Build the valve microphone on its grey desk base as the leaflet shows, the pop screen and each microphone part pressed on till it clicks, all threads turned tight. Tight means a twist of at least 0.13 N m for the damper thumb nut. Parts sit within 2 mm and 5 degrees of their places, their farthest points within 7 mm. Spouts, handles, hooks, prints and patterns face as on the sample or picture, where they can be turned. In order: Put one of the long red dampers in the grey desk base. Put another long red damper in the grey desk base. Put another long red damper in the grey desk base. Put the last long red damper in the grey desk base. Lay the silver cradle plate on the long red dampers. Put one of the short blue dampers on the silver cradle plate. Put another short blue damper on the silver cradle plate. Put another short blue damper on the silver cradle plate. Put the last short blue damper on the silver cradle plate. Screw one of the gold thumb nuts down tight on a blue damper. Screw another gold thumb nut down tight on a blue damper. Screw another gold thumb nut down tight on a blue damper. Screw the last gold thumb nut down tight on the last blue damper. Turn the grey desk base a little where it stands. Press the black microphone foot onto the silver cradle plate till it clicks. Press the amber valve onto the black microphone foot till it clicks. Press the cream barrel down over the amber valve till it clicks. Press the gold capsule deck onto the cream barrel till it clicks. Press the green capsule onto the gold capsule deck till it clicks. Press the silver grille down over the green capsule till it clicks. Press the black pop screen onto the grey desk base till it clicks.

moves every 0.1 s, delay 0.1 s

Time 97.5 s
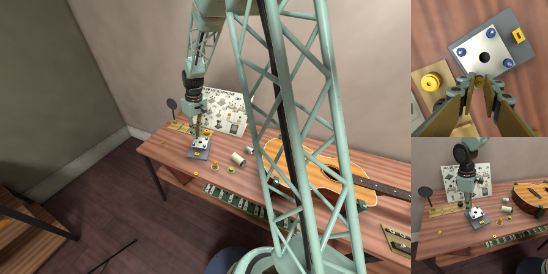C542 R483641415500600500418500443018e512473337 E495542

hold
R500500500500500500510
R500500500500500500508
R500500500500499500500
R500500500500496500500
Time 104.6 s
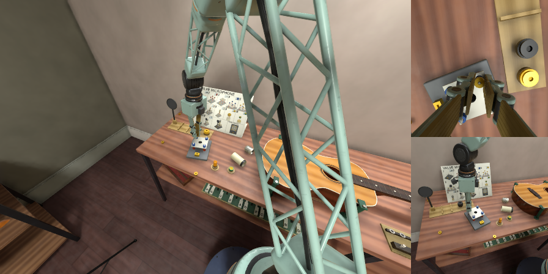C542 R483641415500600500572500569017e512473337 E495542

R500500500500542500500
R500500500500542500500
R500500500500542500500
R500500500500542500500
R500500500500542500500
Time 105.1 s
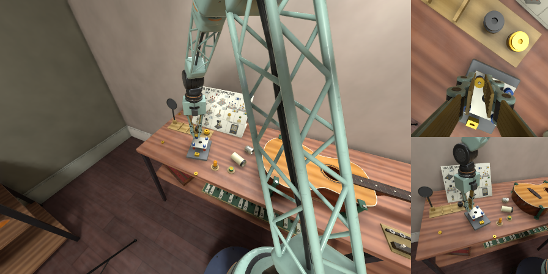C542 R483641415500600500600500492017e512473337 E495542

R500500500500542500500
R500500500500542500500
R500500500500542500500
R500500500500542500500
R500500500500543500500
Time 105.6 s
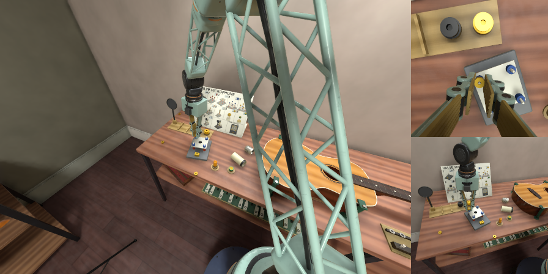C542 R483641415500600500571500430017e512473337 E495542

R500500500500543500500
R500500500500542500500
R500500500500542500500
R500500500500542500500
R500500500500542500500
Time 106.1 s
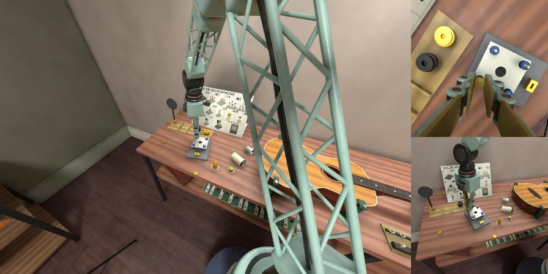C542 R483641415500600500494500400017e512473337 E495542

R500500500500542500500
R500500500500542500500
R500500500500542500500
R500500500500542500500
R500500500500531500500
